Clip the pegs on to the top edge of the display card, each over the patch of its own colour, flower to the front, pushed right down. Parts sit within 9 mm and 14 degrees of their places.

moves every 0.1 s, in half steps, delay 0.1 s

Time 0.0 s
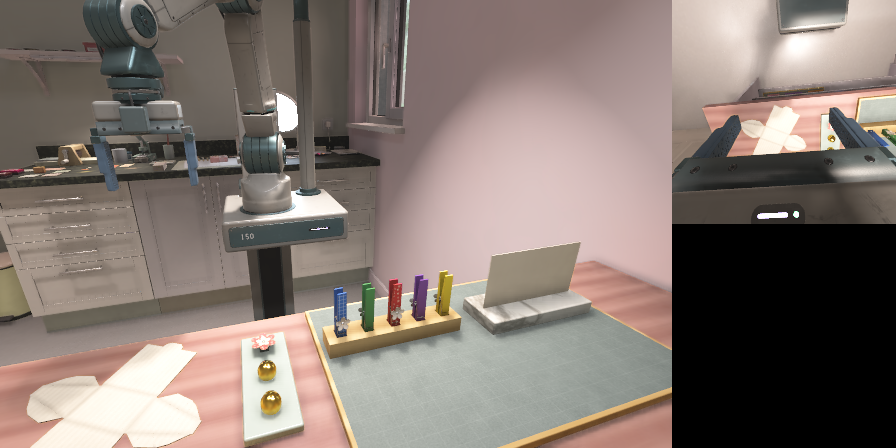C519 R422528378500600500596500527110e444435456

hold
B505500500
B519500500
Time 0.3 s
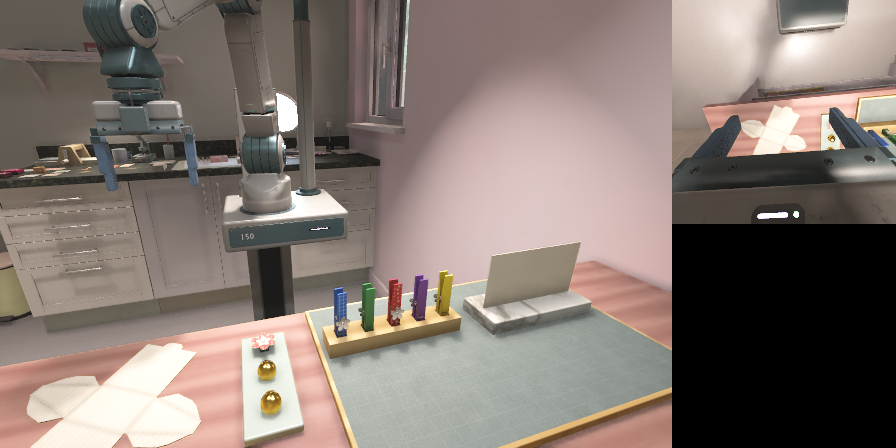C519 R422527378500600500596500527110e444435456

B535500500
B546500500
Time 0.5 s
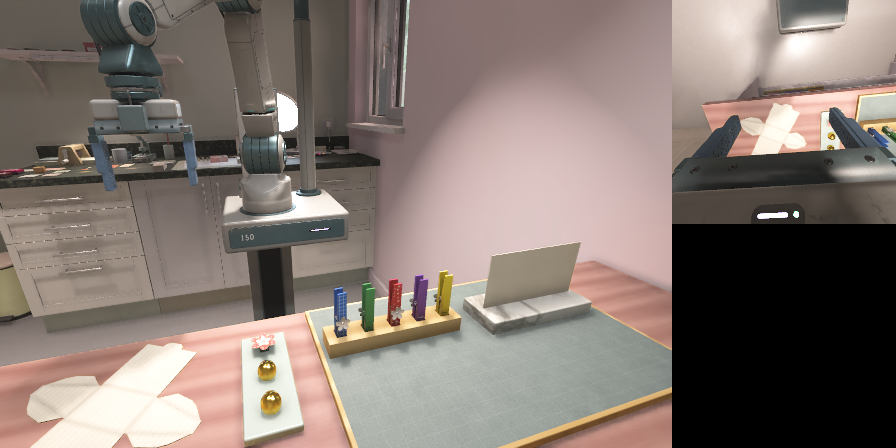C519 R423527374500600499596500527110e445435453

B547500500
B539500500
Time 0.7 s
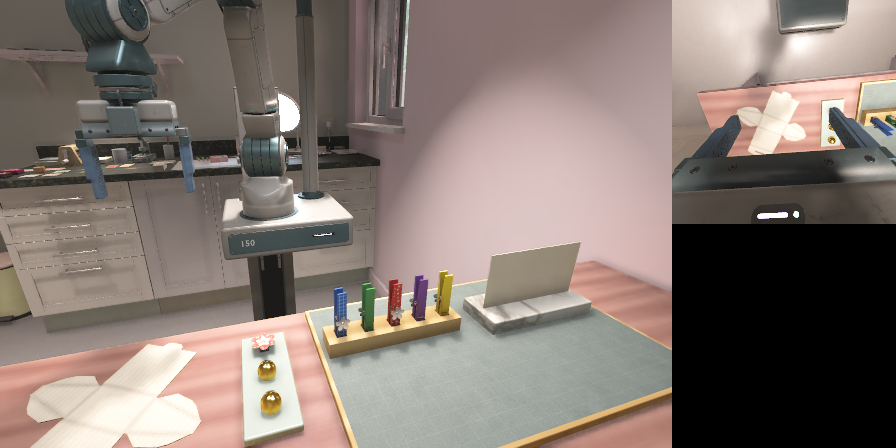C519 R426528364500600500596500527110e448435444

B522500500
hold
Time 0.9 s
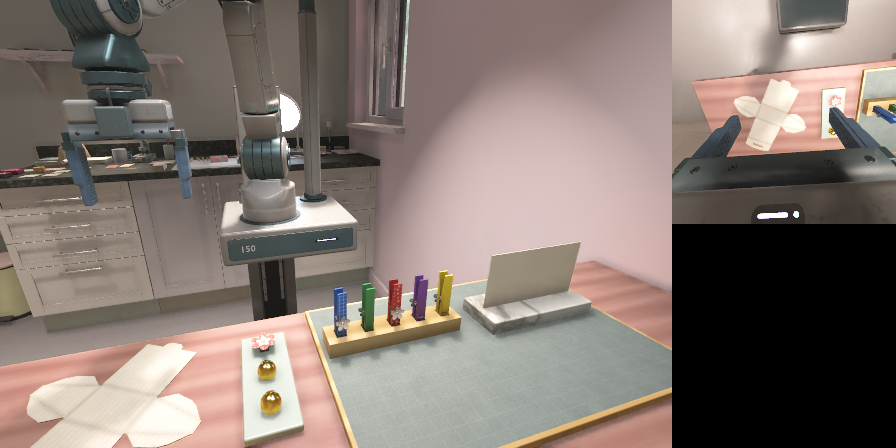C519 R428528356500600500596500527110e450435436

hold
hold
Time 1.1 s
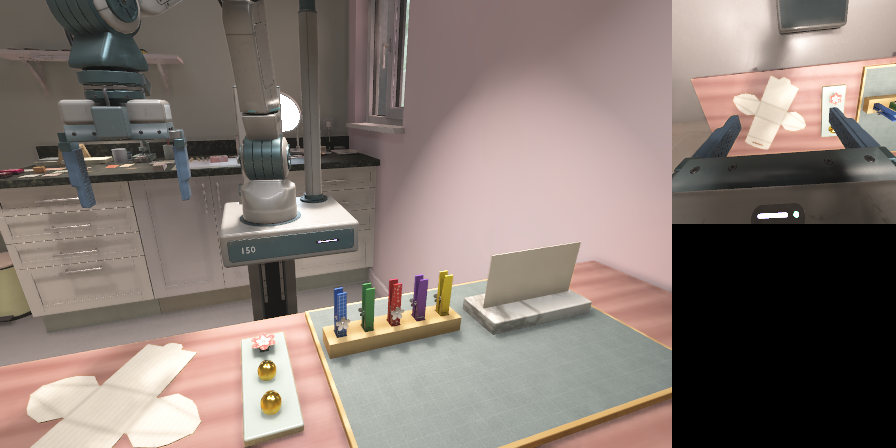C519 R428528356500600500596500527110e451435434

hold
hold
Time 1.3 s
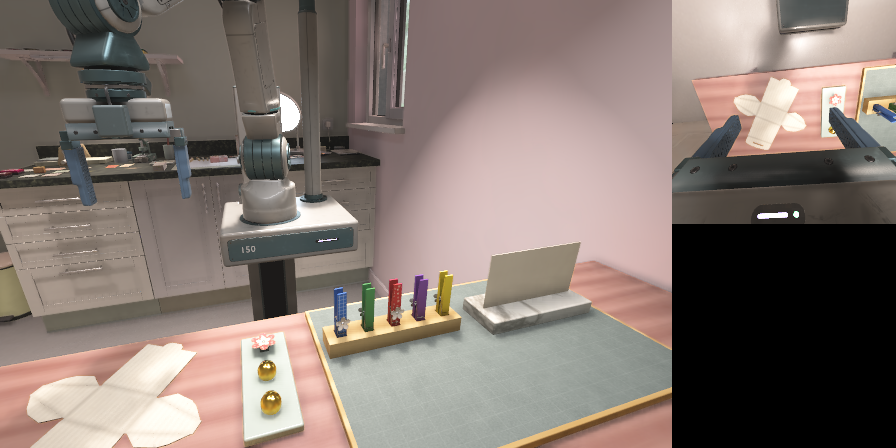C519 R428527356500600500596500527110e450435434

hold
R516504499500508500490
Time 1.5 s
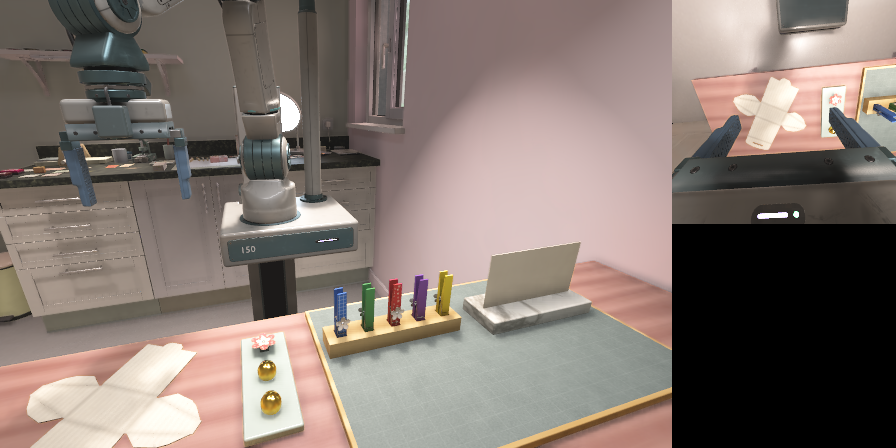C519 R428528356500600500596500527110e450435434

R537508499501516499480
R567514499501530499500
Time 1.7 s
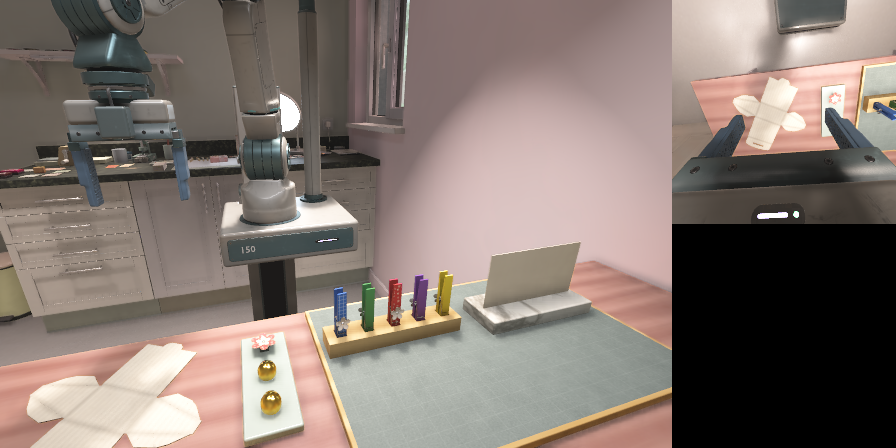C519 R430528356500600500597500523090e451435434

R586518500500544500490
R601522498500554500500
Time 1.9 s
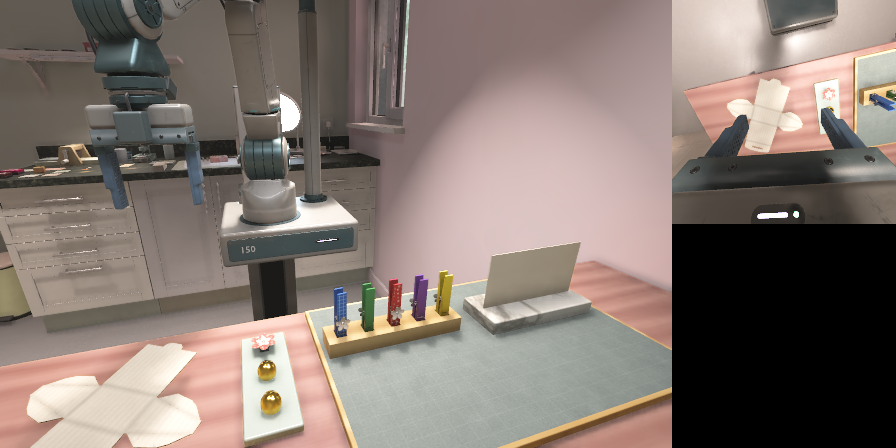C519 R438530356500600500599500511080e452435434

R605522497500556500490
R605524497500558500500
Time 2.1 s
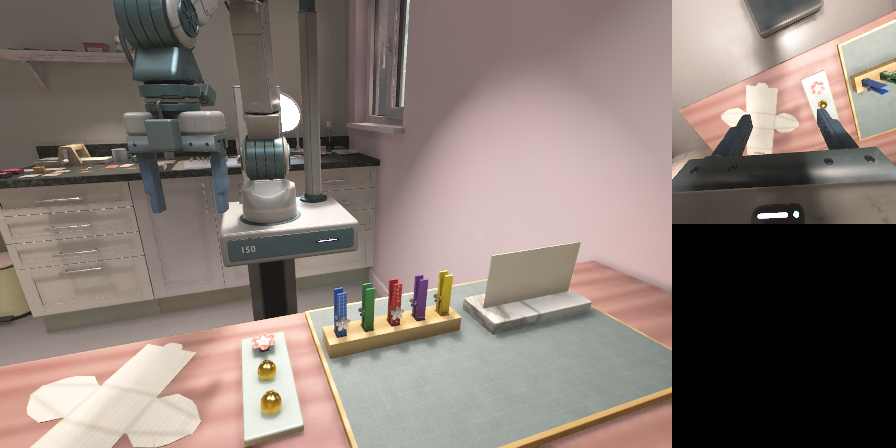C519 R448532356500600500600500491070e454435434

R605528500500560500490
R605530500500560500500
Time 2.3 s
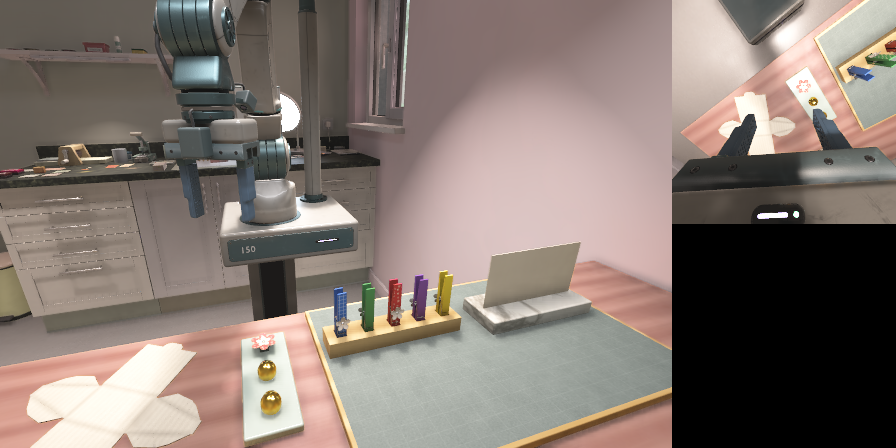C519 R459535355500600500596500471060e457436433

R603530498500558500490
R602532497500558500500
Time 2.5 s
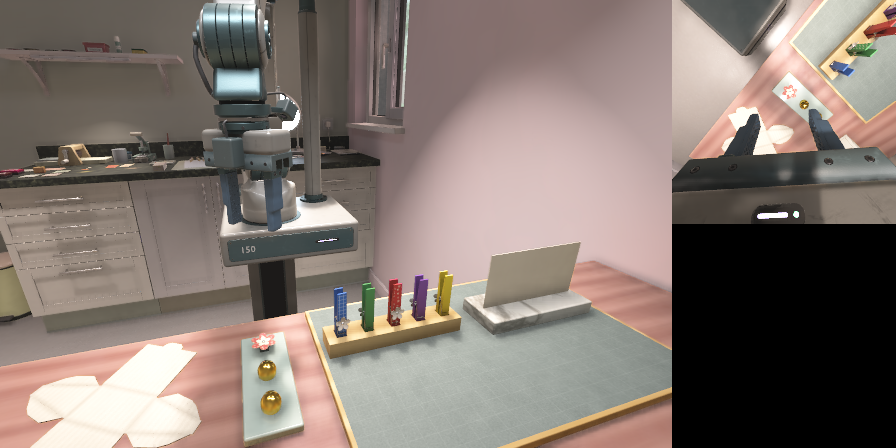C519 R470538355500600500588500452050e460436432

R601536498500560500490
R601540498500560500500
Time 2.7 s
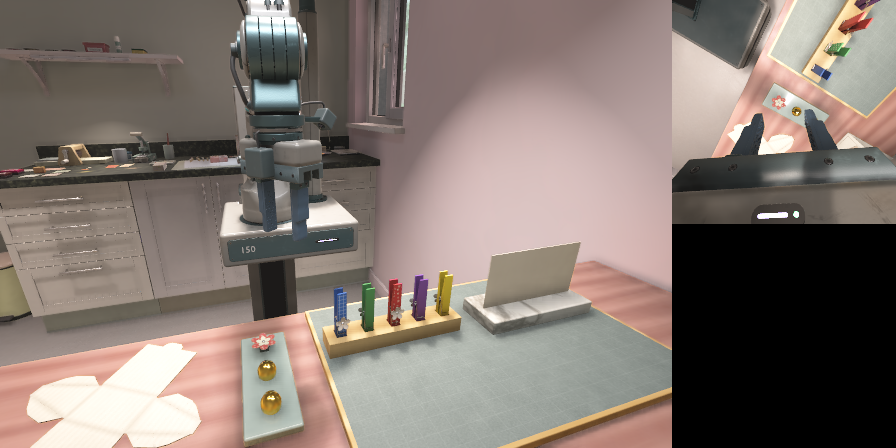C519 R481541355499600500576500435040e464438429

R598542498499558499500
R595546498499556499500
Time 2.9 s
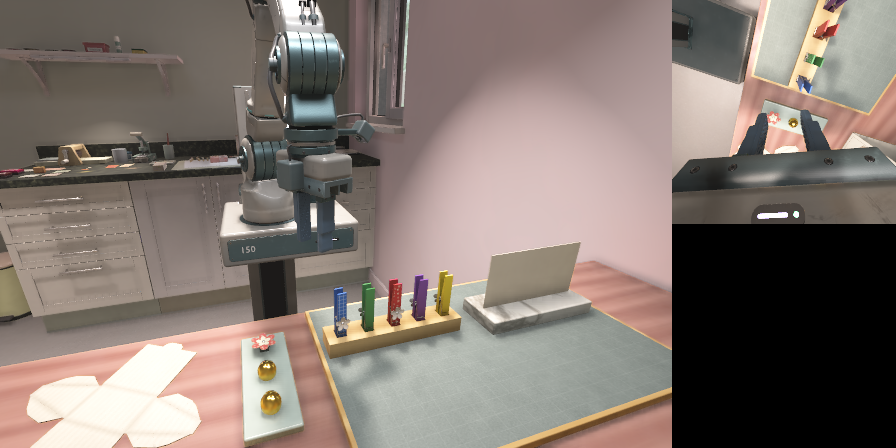C519 R491545355499600500560500420040e469439426

R587546498499552499500
R567538499500538500500
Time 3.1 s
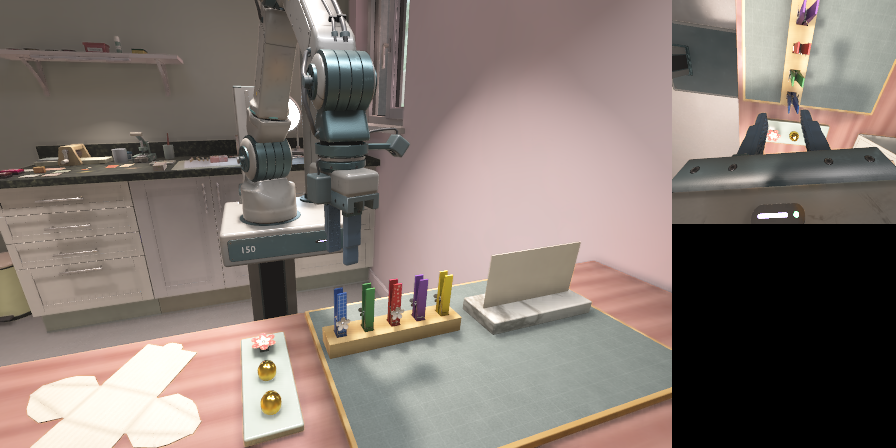C519 R501550354500600500543500410040e475442423

R544526498500524500500
R521512500500512500500
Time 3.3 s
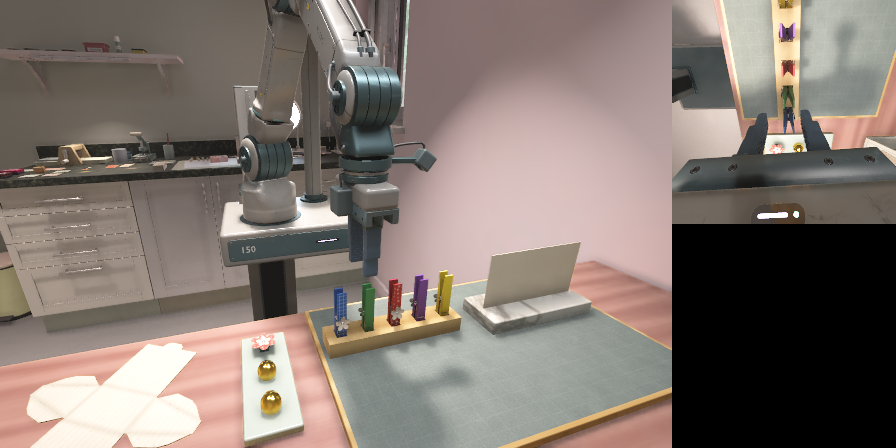C519 R507554354500600500532500405040e480444421

hold
hold
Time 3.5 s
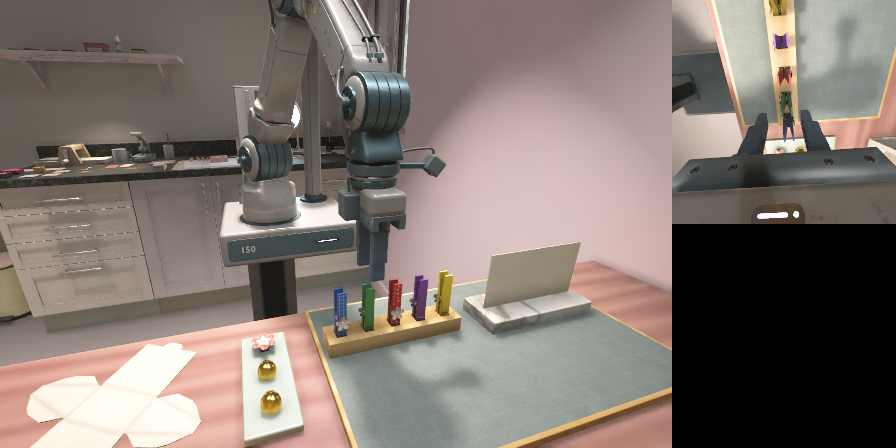C519 R509555354499600500528500404040e482446420

hold
hold
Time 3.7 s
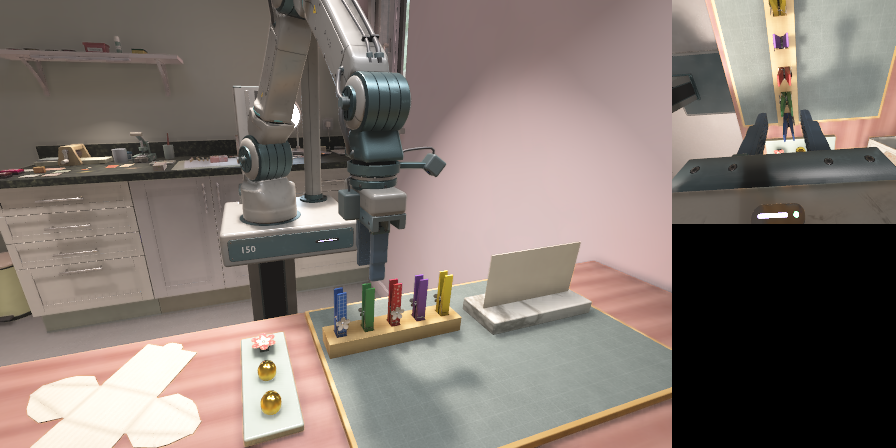C519 R509555354500600500529500404040e482446420

R497510497
R495522494
R495538494
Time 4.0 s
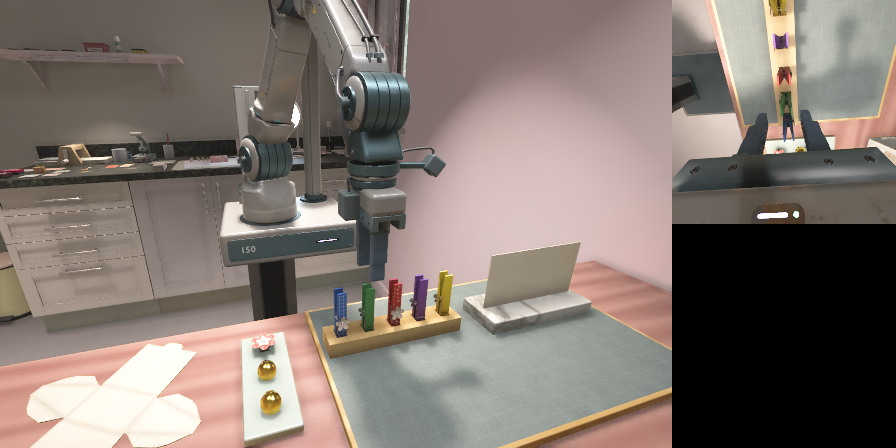C519 R509556354500600500529500404040e482446420

R497546494499502499497
R499546499
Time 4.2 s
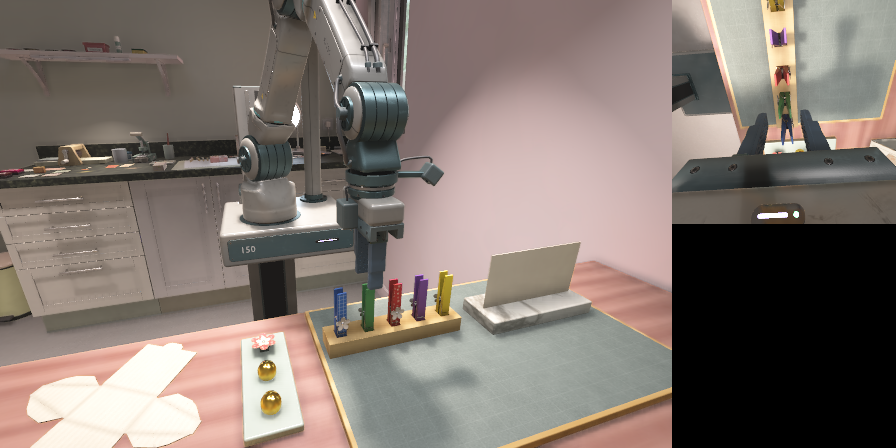C519 R508559353500600500529500404040e483447418

R499542501500500500500
R500530500500500500497
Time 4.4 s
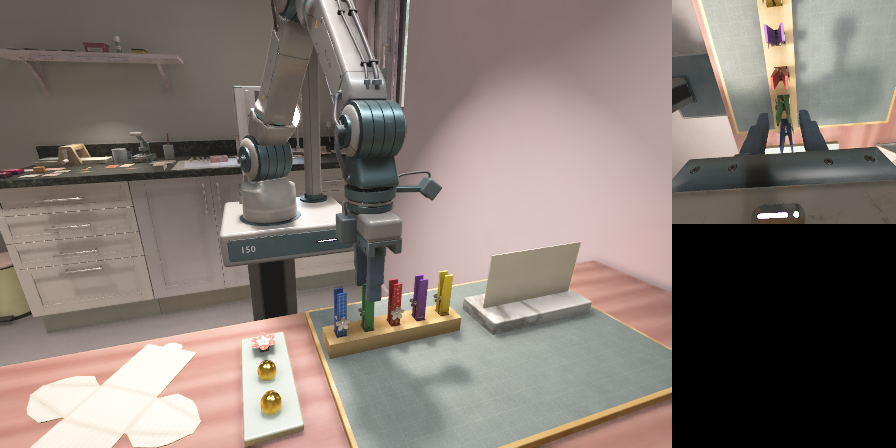C519 R508564353500600500528500404037e484449415

R500520500500500500500
R500510500500500500497
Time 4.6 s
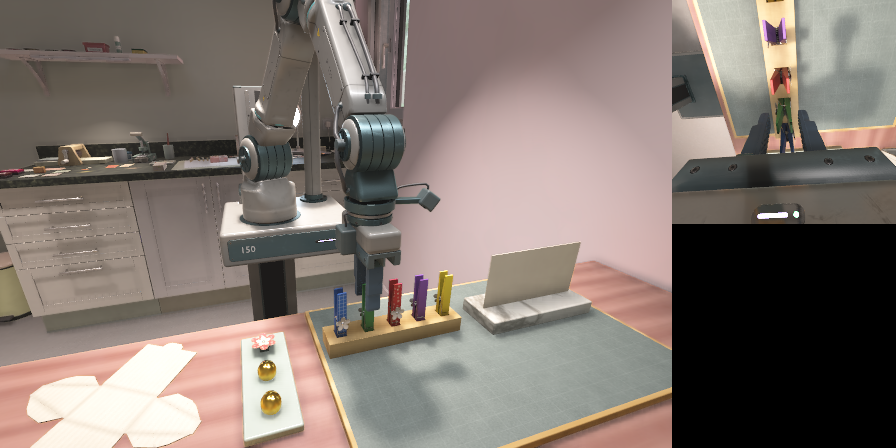C519 R508568353500600500528500404034e486450414

hold
R500502500500500500497
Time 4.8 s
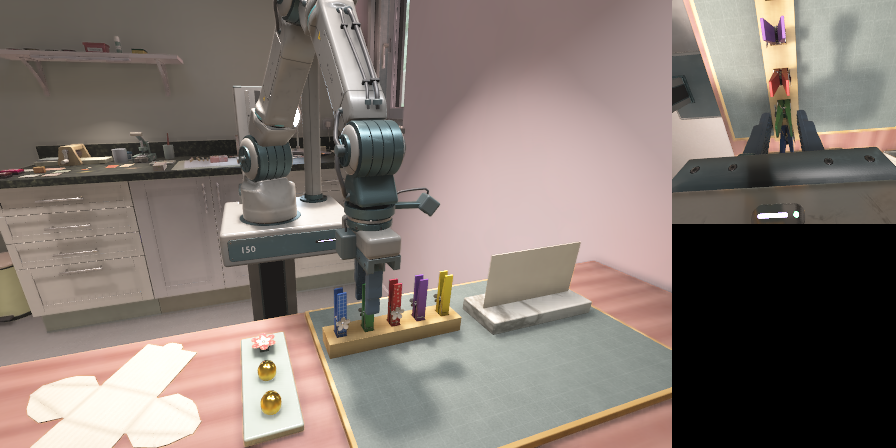C519 R508569353500600500528500404031e486451413

R500500500
R500500500500500500497
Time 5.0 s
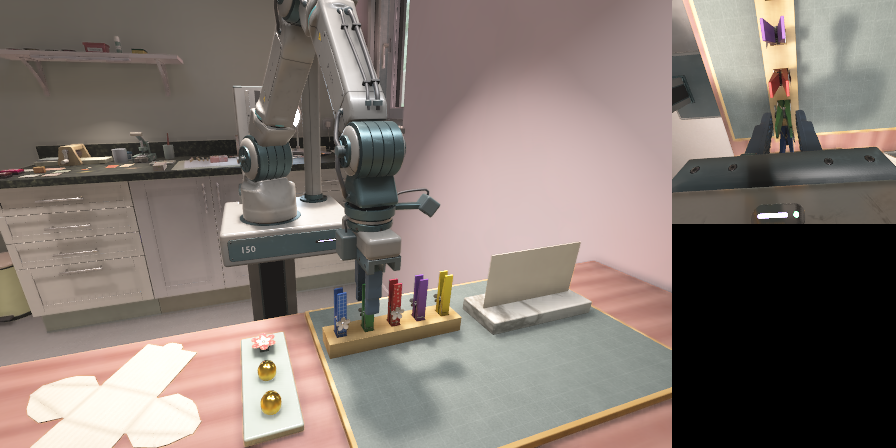C519 R508569353500600500528500404028e486451413

hold
R500500500500500500497
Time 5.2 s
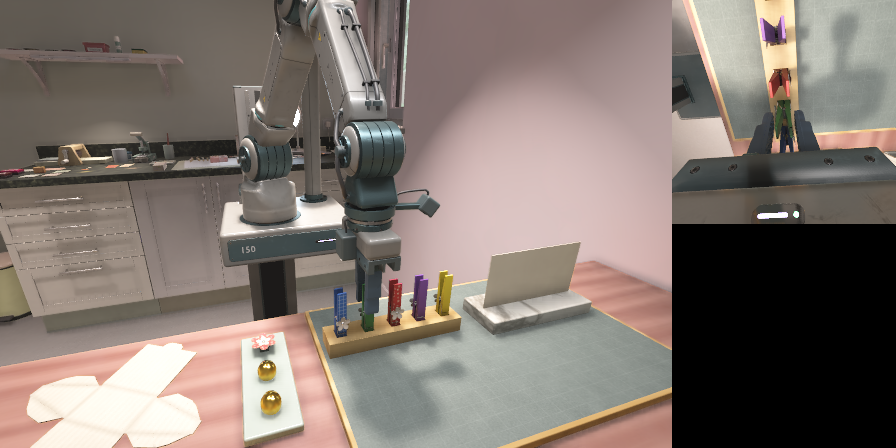C519 R508569353500600500528500404025e486451413

hold
R500500500500500500497
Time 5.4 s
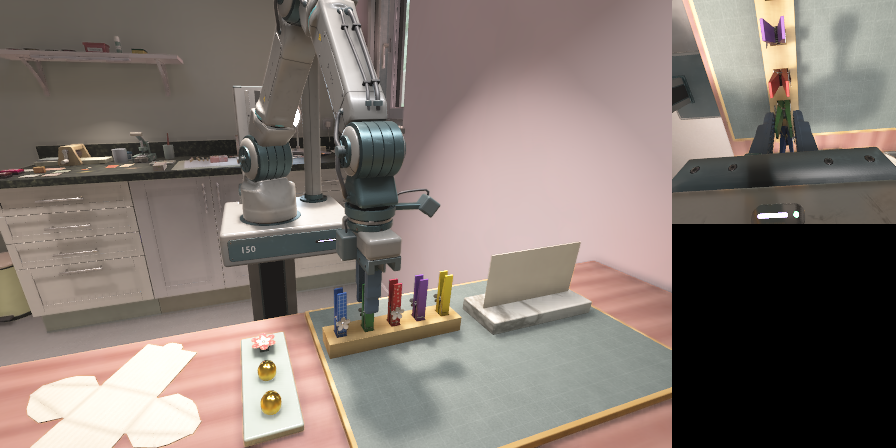C519 R508569353500600500528500404022e486451413

hold
R500500500500500500497
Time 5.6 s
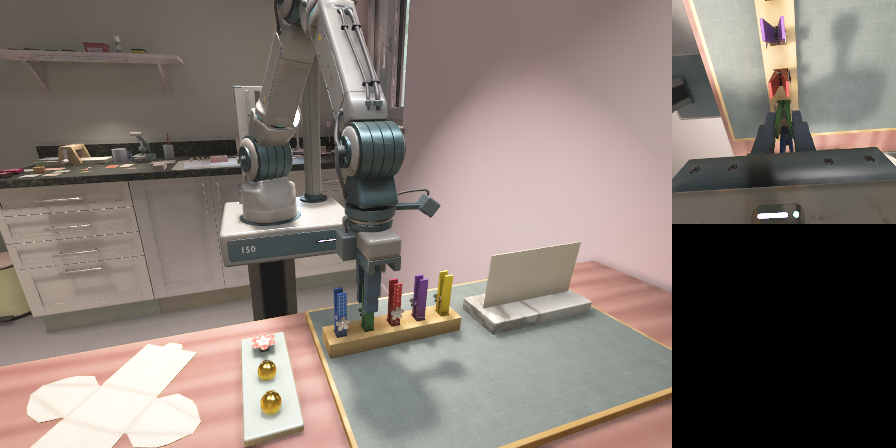C519 R508569353500600500528500404019e486451413

hold
hold
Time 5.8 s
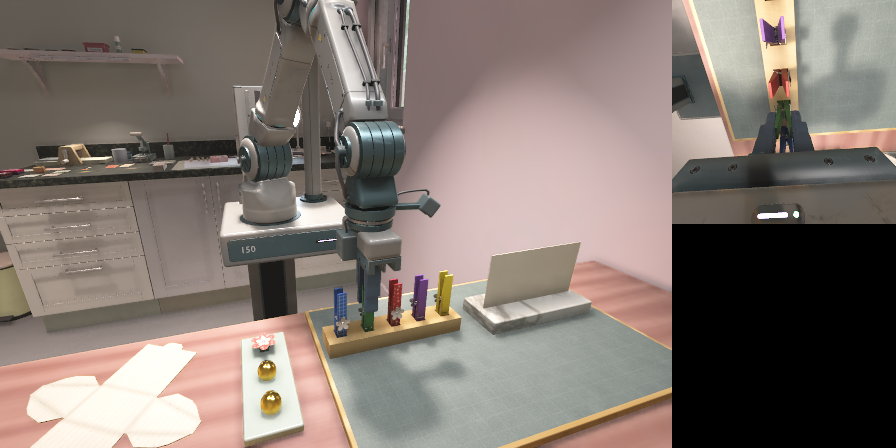C519 R508569353500600500528500404017e486451413

R500484500
R500464500
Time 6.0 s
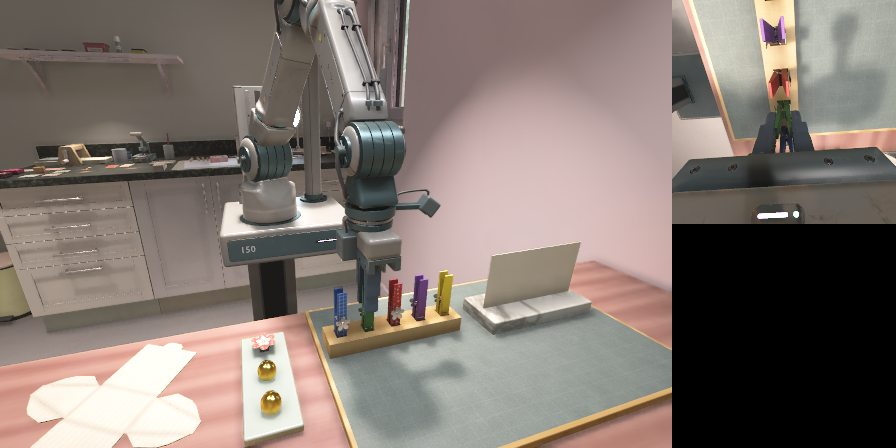C519 R508569353500600500528500404017e486451413

R500434500
R500412500
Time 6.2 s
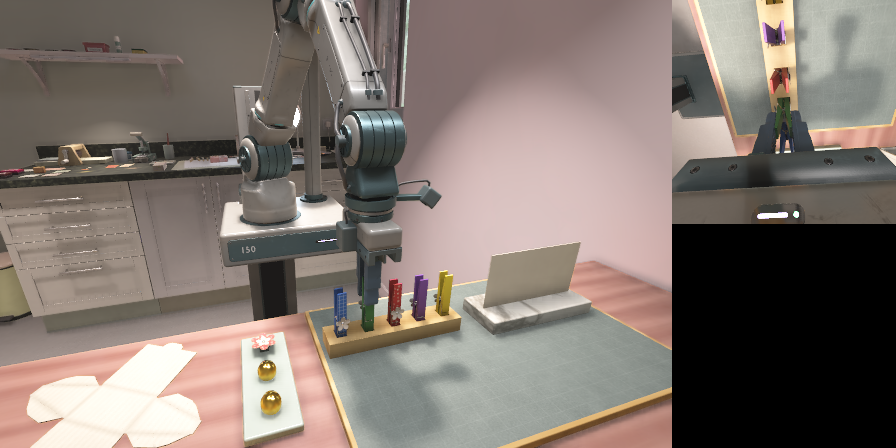C519 R508564353500600500528500404017e485450415

R500396500
R503390500
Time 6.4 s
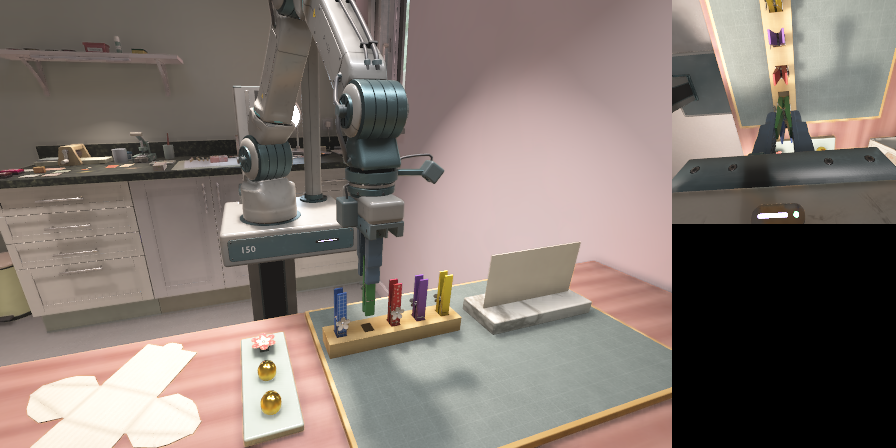C519 R508555353500600500528500404017e483446419

R524398506
R552414513
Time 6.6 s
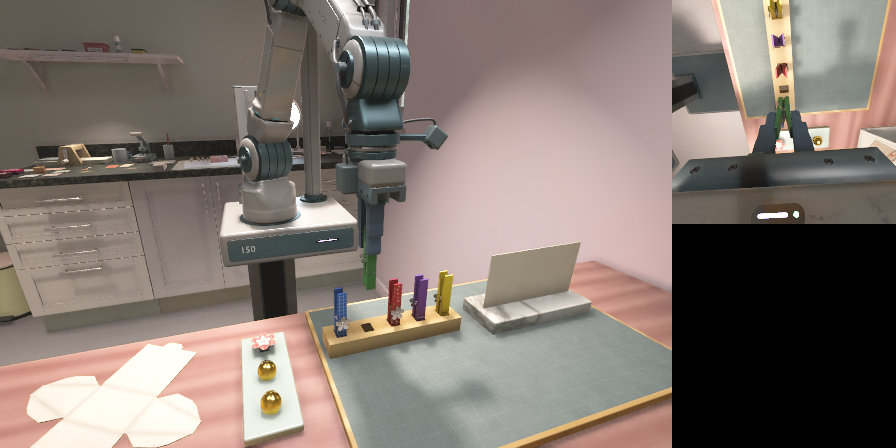C519 R509543353500600500528500404017e480443423

R582444523
R600472528
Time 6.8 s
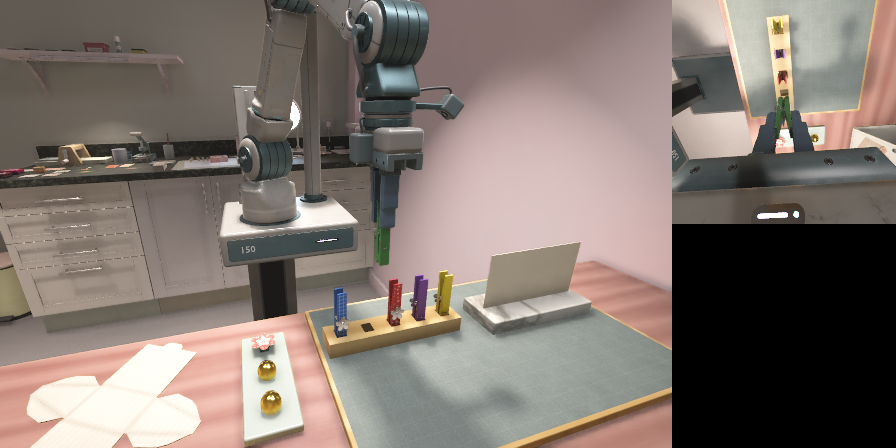C519 R515535355500600500528500404017e479442426

R609496531
R610504530
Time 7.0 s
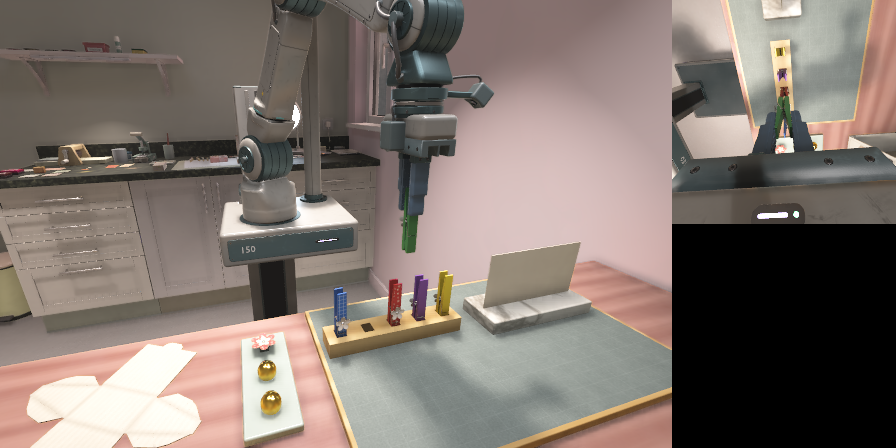C519 R526533358500600500528500404017e482442427

R610506530
R610506530
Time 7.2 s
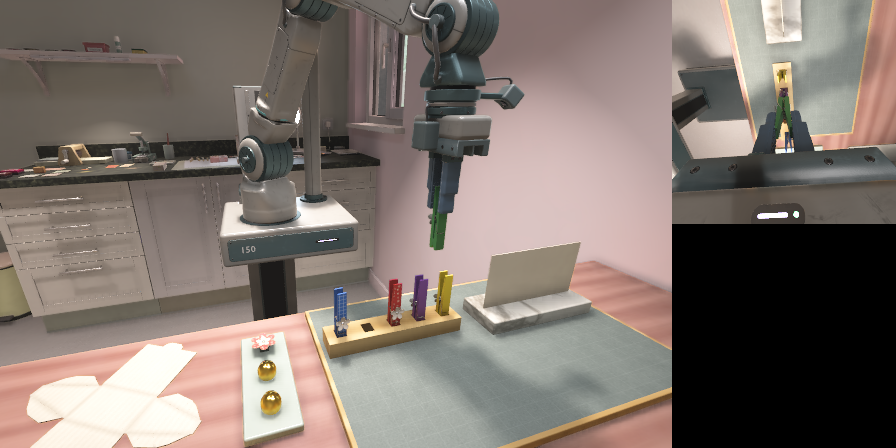C519 R538533361500600500528500404017e487445427

R609506531
R609506531
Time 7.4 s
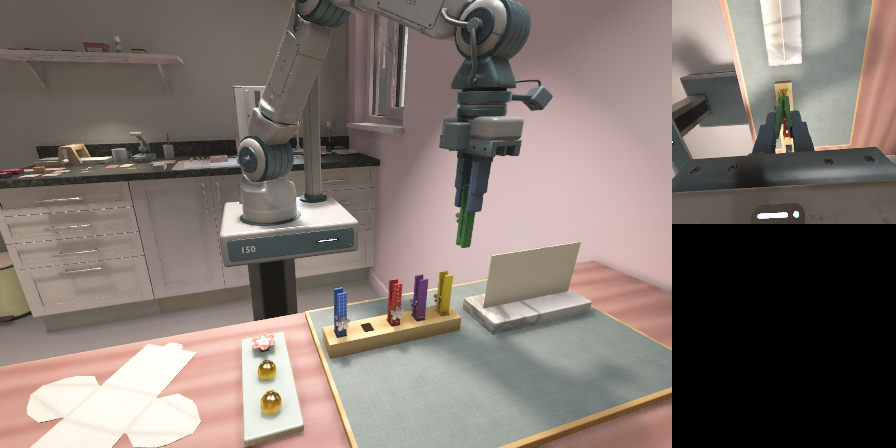C519 R549534364500600500528500404017e493447426

R609504531
R609504528
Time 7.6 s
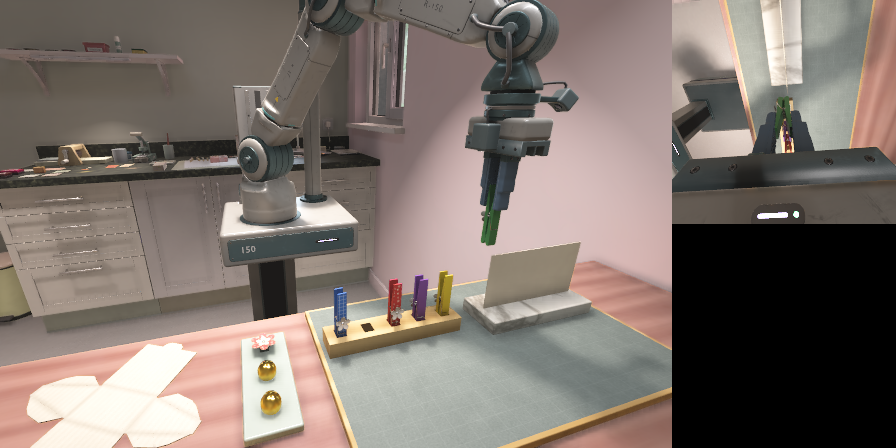C519 R560534367500600500528500404017e499451426

R609506528
R610506530
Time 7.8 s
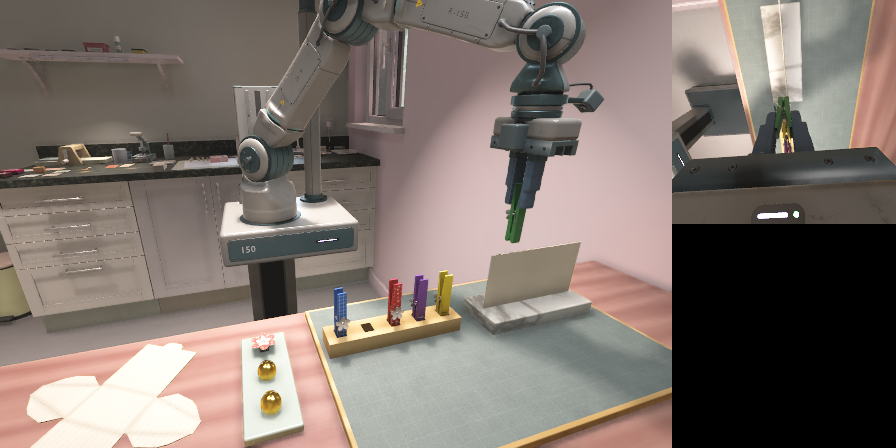C519 R572535370500600500528500404017e505455426

R609506531
R602506530
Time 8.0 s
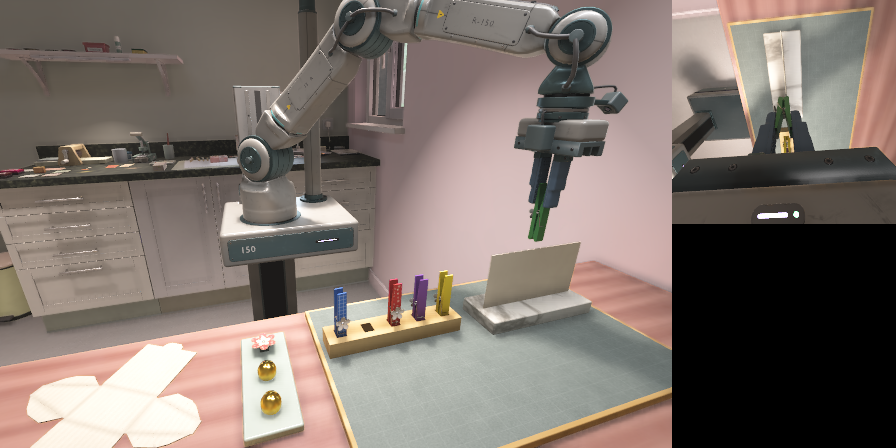C519 R583535373500600500528500404017e512462425

R580504523
R553502514
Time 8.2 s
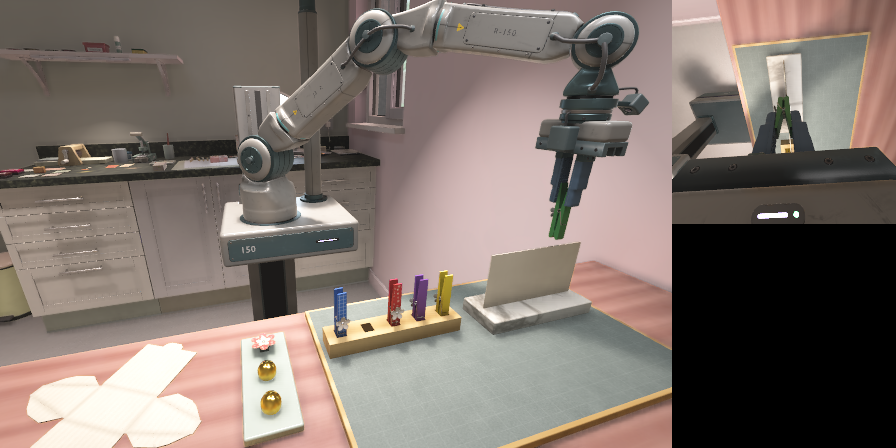C519 R594536376500600500528500404017e519469424

R525500507
hold
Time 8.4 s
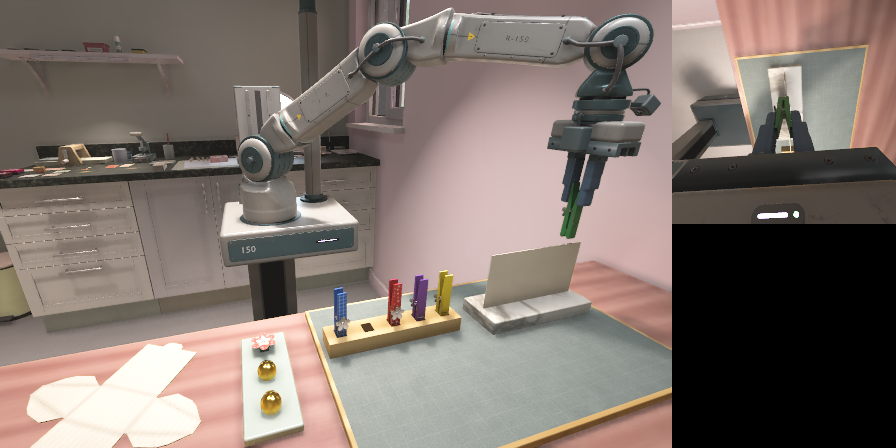C519 R598536377500600500528500404017e523474424

hold
hold
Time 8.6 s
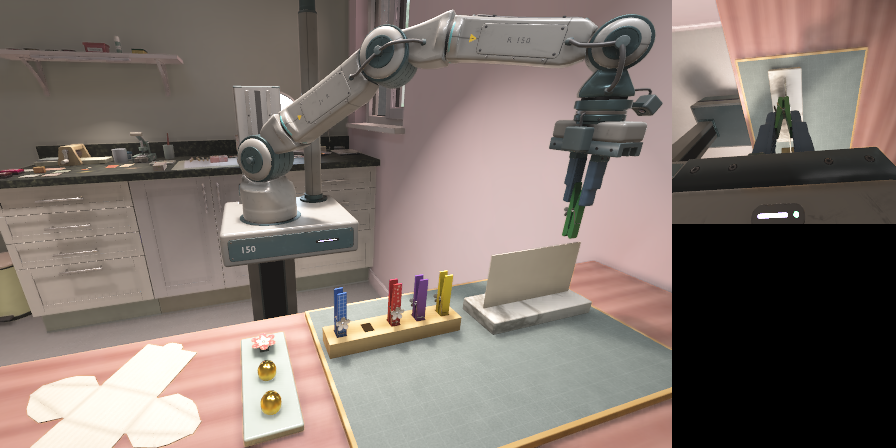C519 R599536378500600500528500404017e524476424

hold
R497506494500500500497
R498512491500500500496
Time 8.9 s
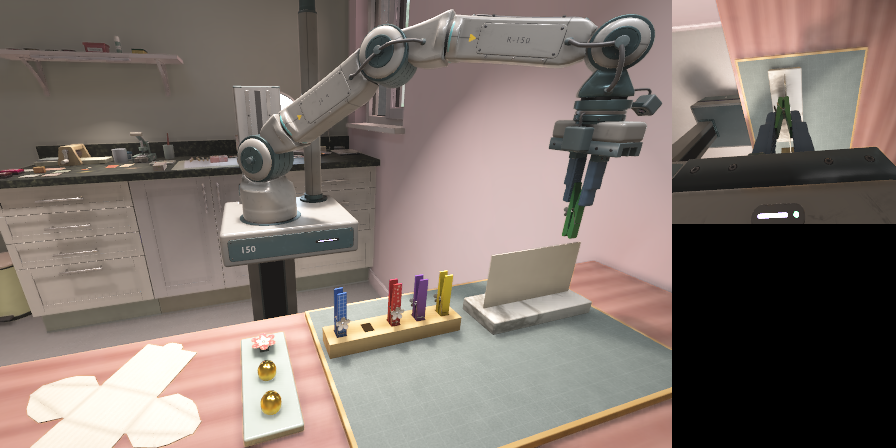C519 R599536378500600500528500404017e524475424

R499520493500500500508
R500522497
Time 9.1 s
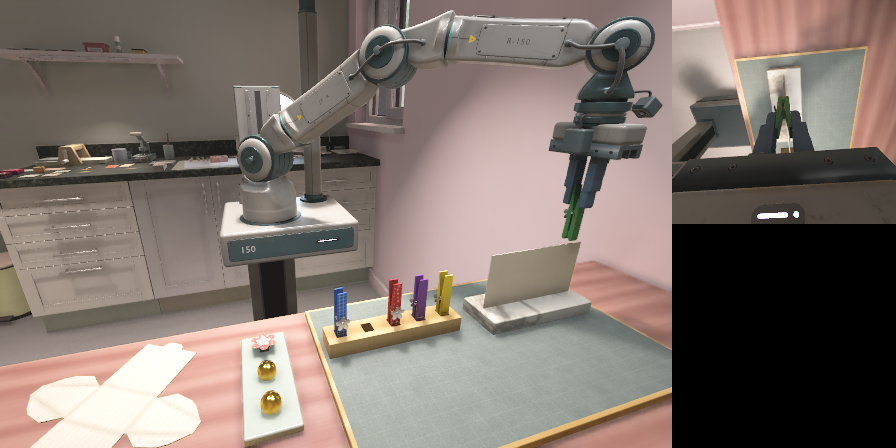C519 R598537377500600500528500404016e524476423

R500530500
R500538500
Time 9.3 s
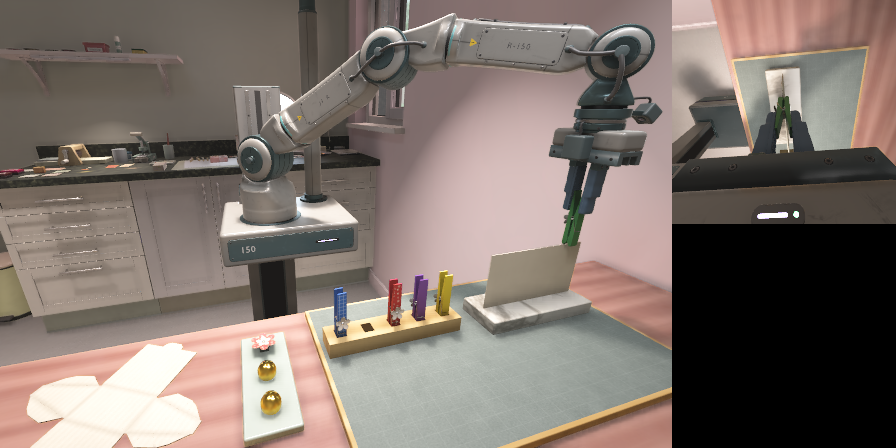C519 R598540376500600500528500404017e524476423

R499550499
R499552499
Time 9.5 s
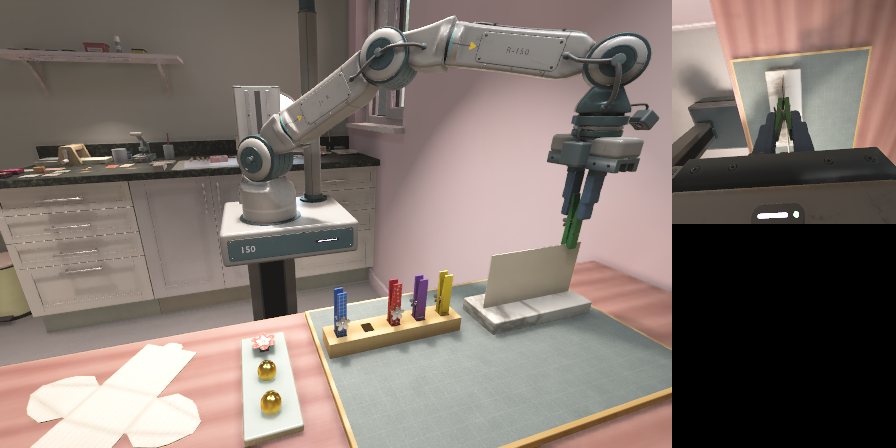C519 R598543376500600500528500404017e525477423

R499540499
R499528499
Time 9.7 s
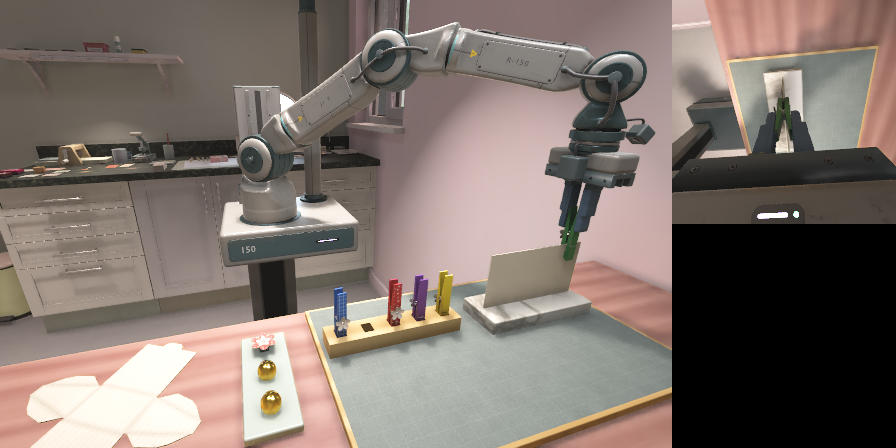C519 R598548376500600500528500404017e525477423

R500516500
hold
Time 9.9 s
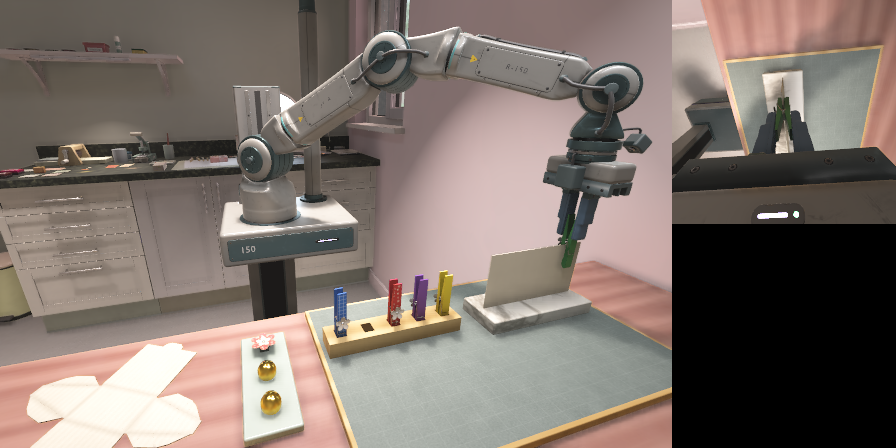C519 R598551376500600500528500404017e525478423

hold
R500504500500500500515
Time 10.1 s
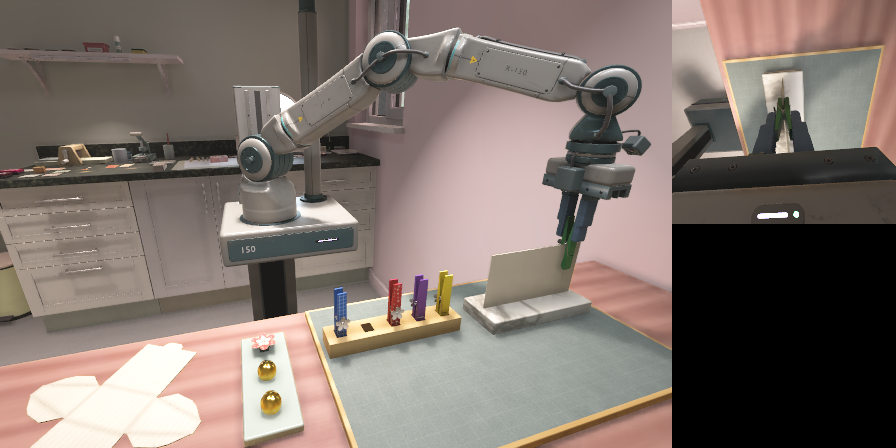C519 R598551376500600500528500404017e525478423

hold
R500504500
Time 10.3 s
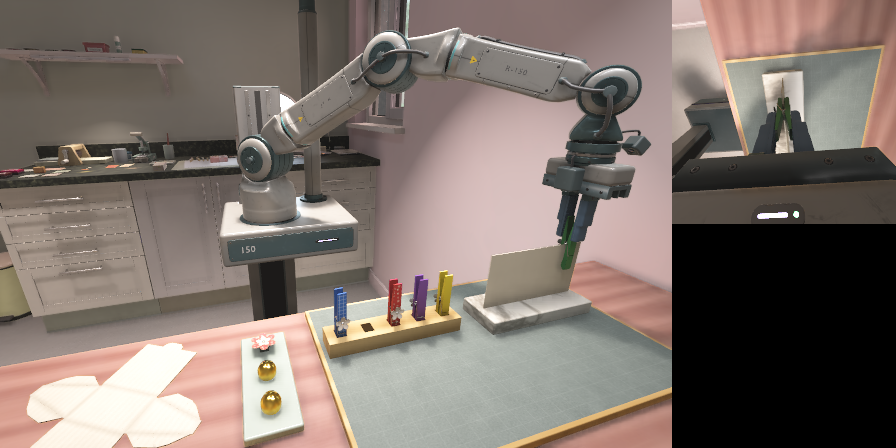C519 R598551376500600500528500404028e525478423

hold
R499490499
